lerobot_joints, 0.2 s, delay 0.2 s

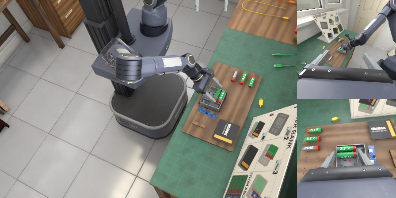R joints 22 43 40 118 63 -45 99, 536 -141 47, 66 2 -75, 2 -100 -1, 72. L joints -10 -3 -12 116 52 57 80, 407 101 301, 33 -85 -42, -92 -38 4, 110. Torso joints 428. Base. Camera 750 -836 1270, -34 38 -86, 87 46 -15
{"right_j1.pos": 21.5, "right_j2.pos": 42.6, "right_j3.pos": 39.7, "right_j4.pos": 118.4, "right_j5.pos": 62.6, "right_j6.pos": -44.9, "right_j7.pos": 98.9, "right_grip.pos": 65, "left_j1.pos": -9.5, "left_j2.pos": -2.6, "left_j3.pos": -12.4, "left_j4.pos": 115.9, "left_j5.pos": 52.2, "left_j6.pos": 56.8, "left_j7.pos": 80.1, "left_grip.pos": 100, "t1.pos": 428.4, "forward.pos": 0.0, "left.pos": 0.0, "turn_left.pos": 0.0}

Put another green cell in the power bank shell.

{"right_j1.pos": 13.6, "right_j2.pos": 42.7, "right_j3.pos": 40.9, "right_j4.pos": 111.8, "right_j5.pos": 71.5, "right_j6.pos": -48.1, "right_j7.pos": 94.0, "right_grip.pos": 73, "left_j1.pos": -9.5, "left_j2.pos": -2.5, "left_j3.pos": -12.4, "left_j4.pos": 115.9, "left_j5.pos": 52.2, "left_j6.pos": 56.8, "left_j7.pos": 80.1, "left_grip.pos": 100, "t1.pos": 428.4, "forward.pos": -0.1, "left.pos": 0.0, "turn_left.pos": 0.0}
